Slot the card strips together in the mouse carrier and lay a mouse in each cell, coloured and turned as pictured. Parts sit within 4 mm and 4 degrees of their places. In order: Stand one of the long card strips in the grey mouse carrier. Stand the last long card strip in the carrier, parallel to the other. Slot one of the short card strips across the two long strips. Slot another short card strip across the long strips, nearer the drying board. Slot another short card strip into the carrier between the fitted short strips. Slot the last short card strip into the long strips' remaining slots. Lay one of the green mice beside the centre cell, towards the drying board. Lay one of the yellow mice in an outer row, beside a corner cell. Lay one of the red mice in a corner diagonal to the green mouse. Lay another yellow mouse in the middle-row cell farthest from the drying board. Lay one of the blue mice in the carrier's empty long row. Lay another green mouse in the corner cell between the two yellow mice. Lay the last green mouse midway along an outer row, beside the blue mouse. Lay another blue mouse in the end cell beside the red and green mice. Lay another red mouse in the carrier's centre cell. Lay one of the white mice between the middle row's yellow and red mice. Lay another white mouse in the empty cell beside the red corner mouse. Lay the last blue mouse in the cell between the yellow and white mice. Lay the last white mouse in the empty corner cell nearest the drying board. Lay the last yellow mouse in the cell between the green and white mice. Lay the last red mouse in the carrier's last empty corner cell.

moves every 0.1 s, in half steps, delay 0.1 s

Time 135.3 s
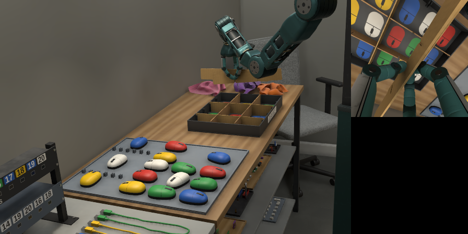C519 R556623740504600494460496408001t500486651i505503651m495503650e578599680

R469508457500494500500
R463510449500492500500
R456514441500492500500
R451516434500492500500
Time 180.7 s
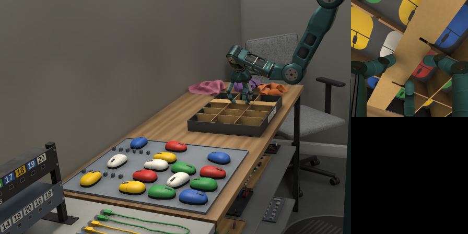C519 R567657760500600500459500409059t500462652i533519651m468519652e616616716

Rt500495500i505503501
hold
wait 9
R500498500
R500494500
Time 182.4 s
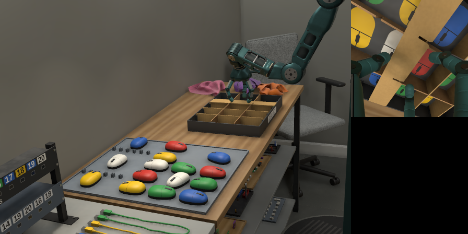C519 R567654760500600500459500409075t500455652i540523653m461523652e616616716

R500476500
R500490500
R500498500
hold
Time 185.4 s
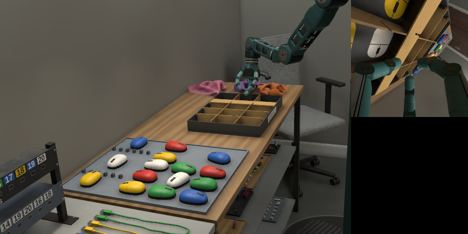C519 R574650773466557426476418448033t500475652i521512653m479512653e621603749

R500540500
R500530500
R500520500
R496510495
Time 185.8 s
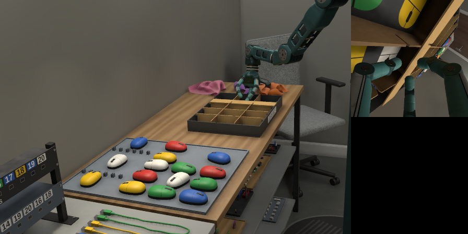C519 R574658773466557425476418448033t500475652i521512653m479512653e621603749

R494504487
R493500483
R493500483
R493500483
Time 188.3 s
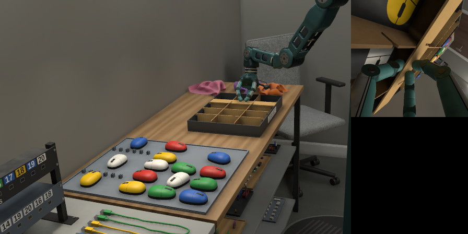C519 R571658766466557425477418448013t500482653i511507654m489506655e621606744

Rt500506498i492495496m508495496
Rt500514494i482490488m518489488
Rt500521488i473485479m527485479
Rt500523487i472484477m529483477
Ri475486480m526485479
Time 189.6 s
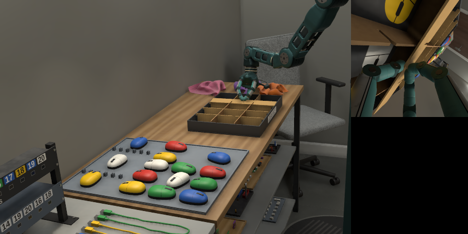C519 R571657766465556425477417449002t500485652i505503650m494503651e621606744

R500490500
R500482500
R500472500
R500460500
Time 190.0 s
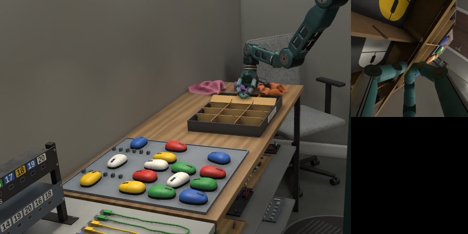C519 R571654766466557425477418448000t500489650i505503650m495503651e621607744

R500450500t500516491
R502456499
R500478500
R500496500
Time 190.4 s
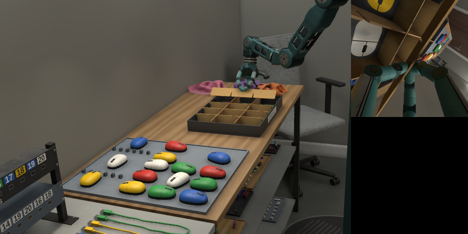C519 R571645766466558426476418447000t500489650i505503650m495503651e621607744

hold
hold
R500500506512498498500
R498500513524496496500
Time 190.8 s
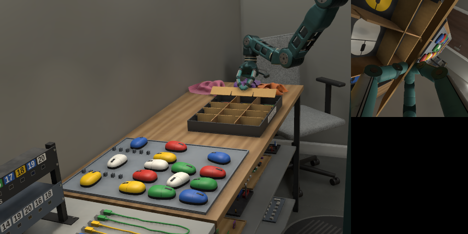C519 R571645766466558426476418448000t500489650i505503650m495503651e620606744

R499500517533494491500
R501498516540496487500
R502496518544498481500
R504496520547500476500
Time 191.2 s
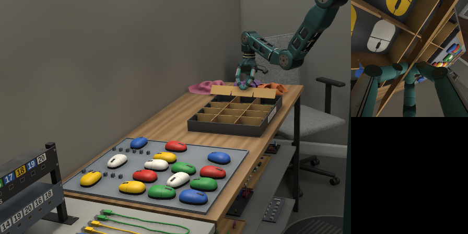C519 R571645771474578444473438426000t500489650i505503650m495503651e618609739

R506496517547502476500
R506494517545504477500
R505496515543504478500
R506500513541504478500
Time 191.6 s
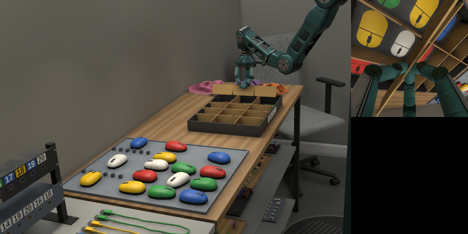C519 R572644775487595471464468412000t500489650i505503650m495503651e616611733

R506504511536504482500
R505508509527502485500
R502516506514502491500
R501522502
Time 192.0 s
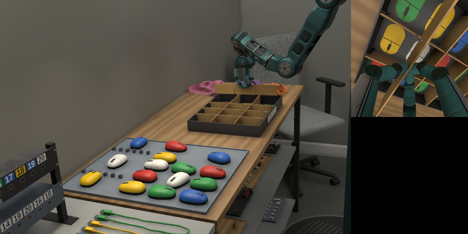C519 R574645778500600497459497409000t500489650i505503650m495503651e614613726

R500516500499500498500
hold
hold
hold
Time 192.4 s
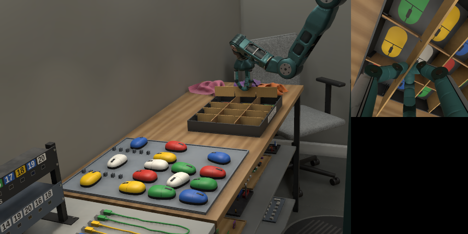C519 R574648779502600499459500409000t500489650i505503650m495503651e615613726

R502502499502500499500
R504504499504500499500
R501506497
R499510498
R500512500
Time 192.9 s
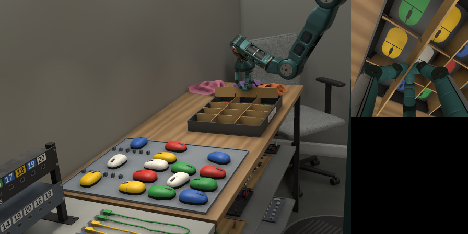C519 R574649779502600501459502409000t500489650i505503650m495503651e615614725

R501512502499500498500
R499508503
R496504501
R498504501
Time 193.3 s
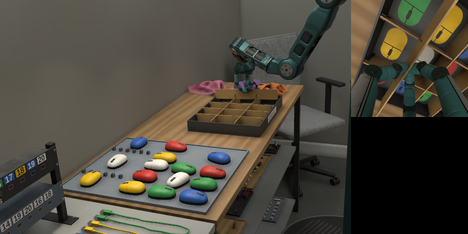C519 R574651779503600500459502409000t500489650i505503650m495503651e615614725

R500506500501500502500
R502510499
R502512499501500504500
R504514499
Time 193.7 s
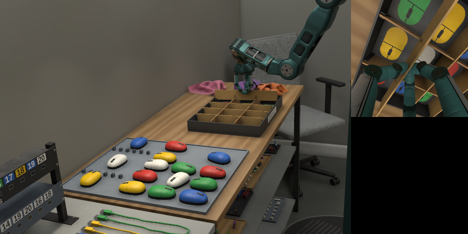C519 R574653779503600501459502409000t500489650i505503650m495503651e616614724

R504514499503500503500
R502510499
hold
hold
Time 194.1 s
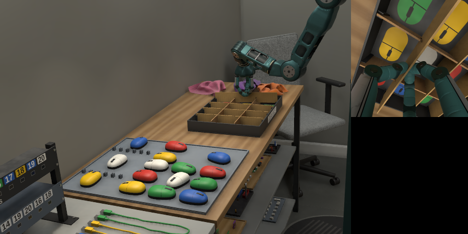C519 R574655779500600502459502409000t500489650i505503650m495503651e618615723

hold
R502512499
R502522499
R504526499
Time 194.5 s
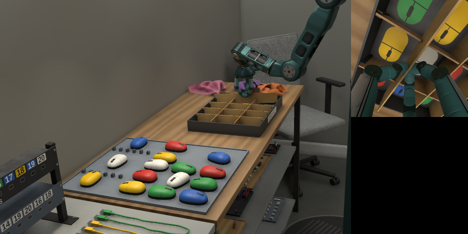C519 R574657779500600502459502409000t500489650i505503650m495503651e618615723

R500522500
R502520499
R502516499
R500510500
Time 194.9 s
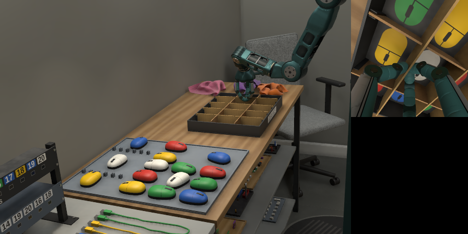C519 R574662779500600502459502409000t500489650i505503650m495503651e619616722

R500506500
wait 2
Rt500508496i488493492m513493492
Rt500501500i499500500m501500500
Rt500499500i501500500m499500500
Rt500499500i501501500m499501500
Rt500498499i501501499m499501499
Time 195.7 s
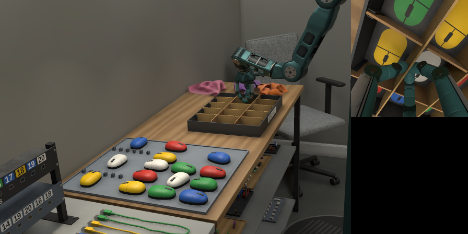C519 R574663779500600502459502409003t500487651i507504651m493504652e619616722

Rt500498499i502501499m498501499
Rt500490500i511506500m490506500
Rt500490502i514508502m490506501
Rt500493502m491505501
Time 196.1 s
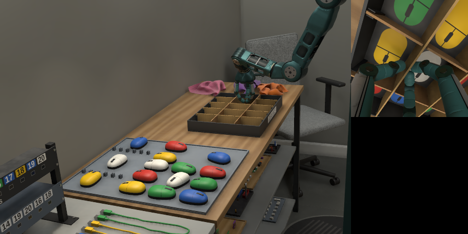C519 R574663779500600502459502409015t500481651i512507650m488507651e619616722

Rt500499502i505503502
R500490500
R500472500t500501500
R500460500
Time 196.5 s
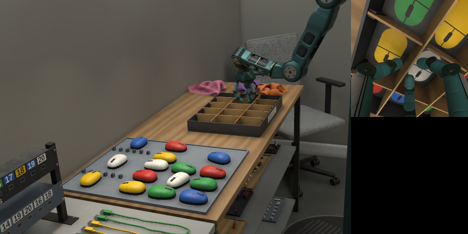C519 R574661779500600502459502409029t500477653i520512653m481511652e619616722

R500462500
R500474500
hold
R500498500
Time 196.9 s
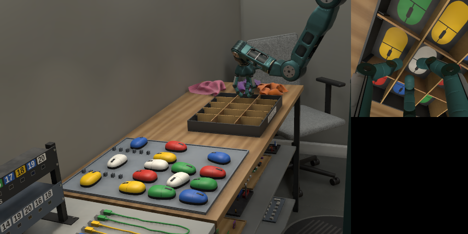C519 R574654779500600502459502409028t500478652i520511653m481511652e618615723

hold
hold
R500492500t500494500i505503500m494503500
R500486500t500489500i509505500m489506500
R500488500t500484500i514508500m485508500
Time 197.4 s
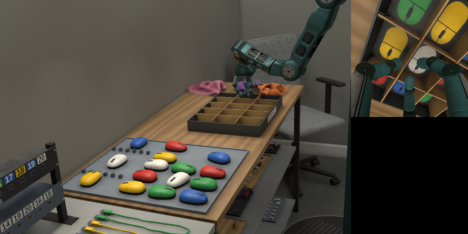C519 R574653779500600502459502409034t500475652i522513653m479512652e617615723

R500496500t500483500i516509500m484509500
Rt500482500i516509500m484509500
Rt500482500i516509500m484509500
Rt500482500i516509500m483510500
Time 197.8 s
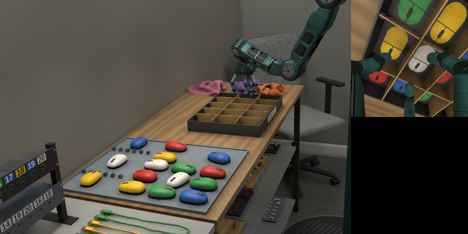C519 R574652779500600502459502409075t500453653i539523653m461523652e617615723

Rt500482500i516510500m484510500
Rt500488500
B498500495
B495500486
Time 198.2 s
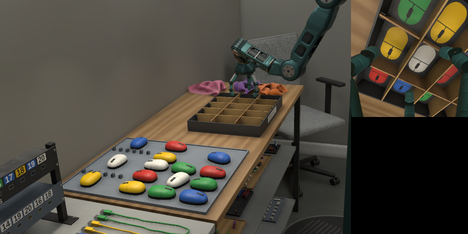C519 R575652779500600502459502409116t500433653i557533653m443533652e617615723

B492500474
R504498501 B489500463
B485501453
B482501444
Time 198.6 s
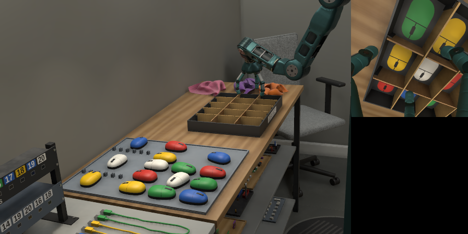C519 R586652783501600502451502413117t500433653i558533653m442533652e622615724

B480501437
R502500499500502500500 B479501432
B477502426
B476502423
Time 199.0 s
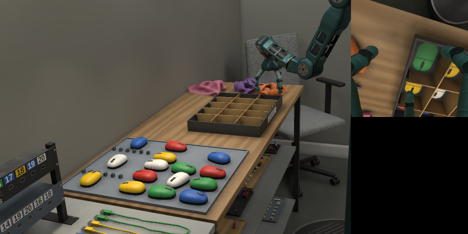C519 R612652789501600502434502425117t500433653i558533653m442533652e635615724

B475502422
B475502423
B476502424
B477502428
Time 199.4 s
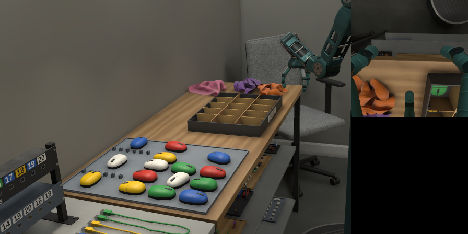C519 R645652789501600501418502442117t500433653i558533653m442533652e652615721

B478502433
B481501440
B483501447
R498500501 B486501455
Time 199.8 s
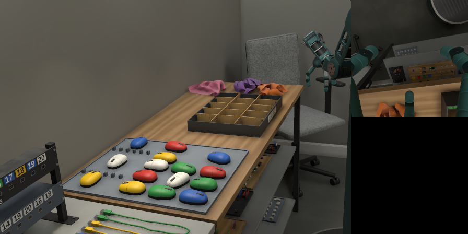C519 R671652783502600501408502460117t500433653i558533653m442533652e665615715

B489501464
R498500501 B492501475
B496501487
R496500501500498500500 B498501496
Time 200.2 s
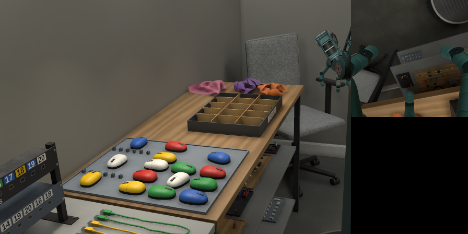C519 R684652778502600501405502469117t500433653i558533653m442533652e672615710

B495501500
B490501500
B484501501
B477501502
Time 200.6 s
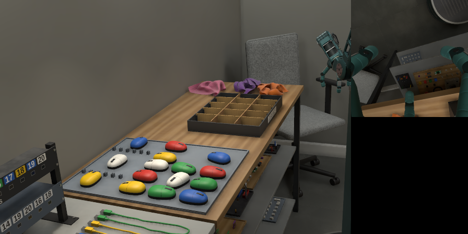C519 R684653776502600501405502469117t500433653i558533653m442533652e672615708

B471500503
B466500504
B462500503
R500500500 B457500502
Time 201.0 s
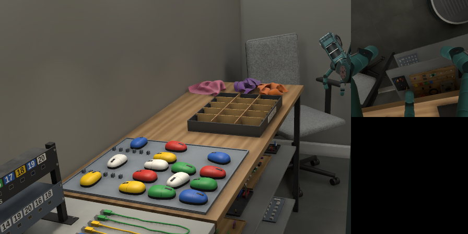C519 R683652762502600501405502469117t500433653i558533653m442533652e671615696

B452500503
B447500503
B443500502
B440500502
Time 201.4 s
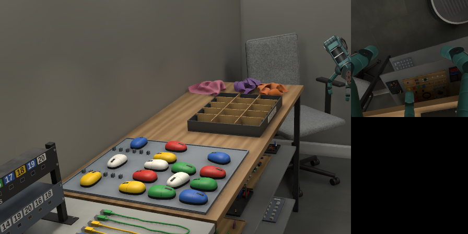C519 R681652738502600501405502469117t500433653i558533653m442533652e669615669

B436500502
B434499502
B431499502
B430499500
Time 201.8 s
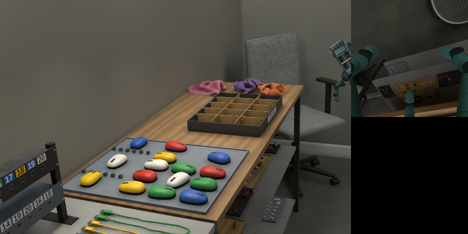C519 R679652713502600501405502468117t500433653i558533653m442533652e668615648

B428500499
B427500499
B426500500
B427499501
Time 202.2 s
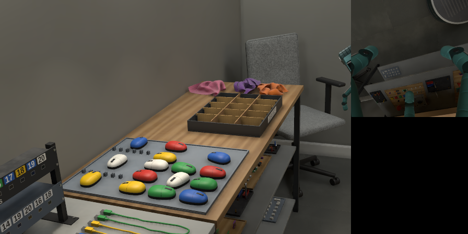C519 R677652681502600501405502469117t500433653i558533653m442533652e666615616

B427500500
B428500498
B430500499
B432500500
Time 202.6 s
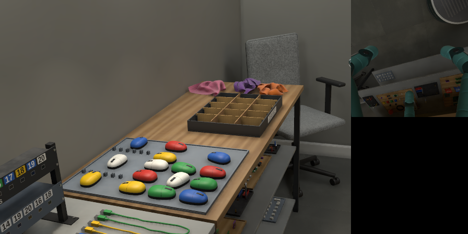C519 R675652645502600501405502469117t500433653i558533653m442533652e663615577

B434500500
B436500500
B440500500
B444500499
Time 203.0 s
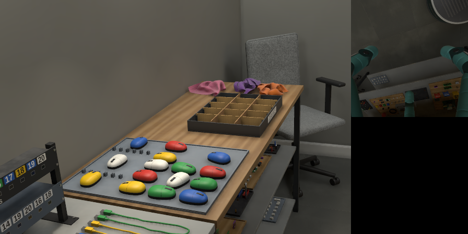C519 R674652620502600501405502469117t500433653i558533653m442533652e662615555

B448500499
B451500500
B456500500
B462500500
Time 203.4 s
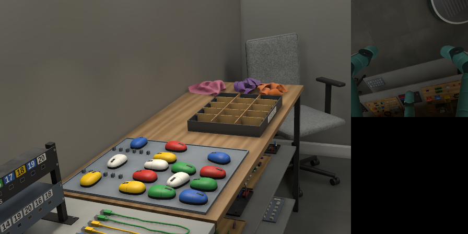C519 R672652598502600501405502469117t500433653i558533653m442533652e661615532

B467500500
B472500500
B478500500
B484500500
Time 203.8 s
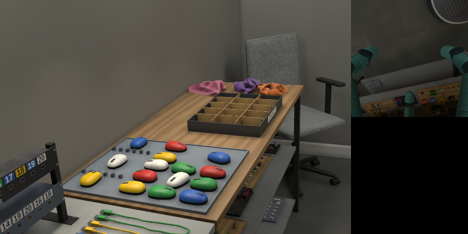C519 R671652584502600501405502469117t500433653i558533653m442533652e660615517

B489500500
hold
B500500502
B504500507
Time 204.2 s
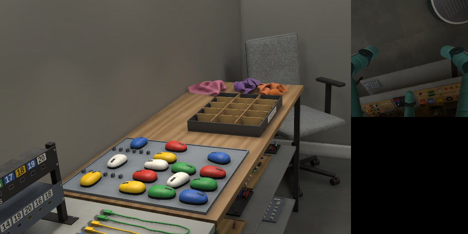C519 R671652580502600501405502468117t500433653i558533653m442533652e659615512

B508500514
B511500521
R498500501 B514500528
B518500534
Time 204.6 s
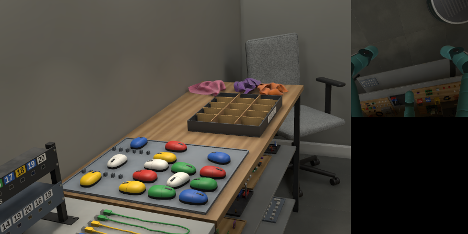C519 R665652584502600501407502464117t500433653i558533653m442533652e657615515

B521500540
R499502503 B523501547
B526501553
B529501556
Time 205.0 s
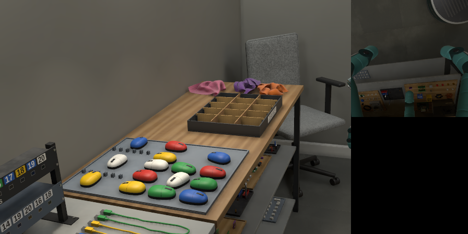C519 R647652593501600501412502452117t500433653i558533653m442533652e650615522

B531501561
R498500501 B533502567
B536502571
B538502574
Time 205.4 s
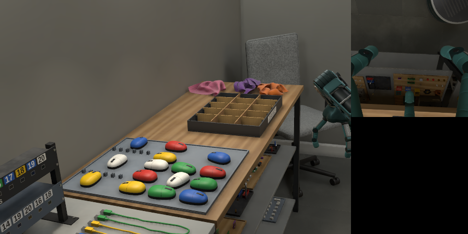C519 R617652603501600502425502434117t500433653i558533653m442533652e633615535

B539503577
B540503581
B541503581
B542503582
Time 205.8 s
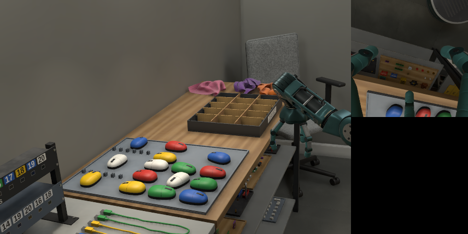C519 R581652605501600502443502418117t500433653i558533653m442533652e613615543

B542504584
B543504585
B543504582
B542504581
